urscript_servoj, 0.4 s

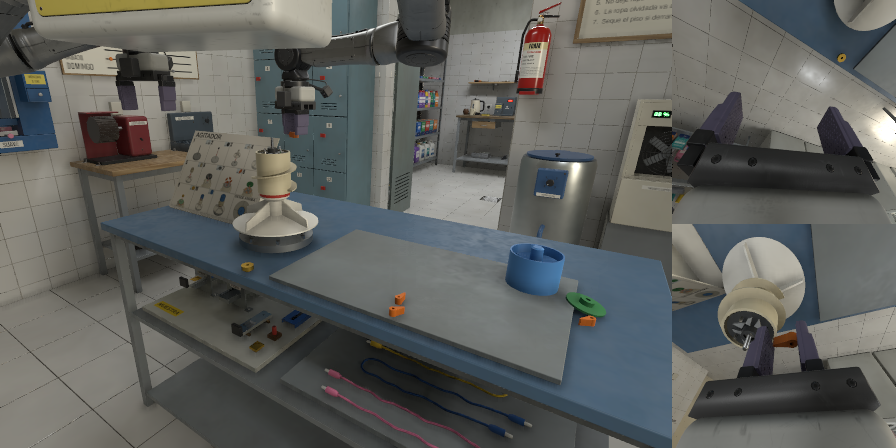R joints 74 5 -90 84 75 -87 102, 492 77 313, 0 1 -100, -39 -92 -1, 30. L joints 1 64 -4 144 72 -109 52, 289 344 375, 0 0 -100, 0 -100 0, 94. Torso joints 507. Base. Camera -438 -314 404, 90 27 -33, 29 -96 1
servoj([1.2915, 0.0897, -1.5691, 1.4620, 1.3018, -1.5113, 1.7841]) # right
rq_move(174) # right
servoj([0.0191, 1.1212, -0.0693, 2.5107, 1.2585, -1.9033, 0.9077]) # left
rq_move(0) # left
set_torso([0.507])
set_base([0.000, 0.000, 0.0000])

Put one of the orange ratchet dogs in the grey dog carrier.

servoj([1.3028, -0.1013, -1.5481, 1.1488, 1.3053, -1.4980, 1.6431]) # right
rq_move(181) # right
servoj([0.0176, 1.1213, -0.0677, 2.5111, 1.2595, -1.9024, 0.9077]) # left
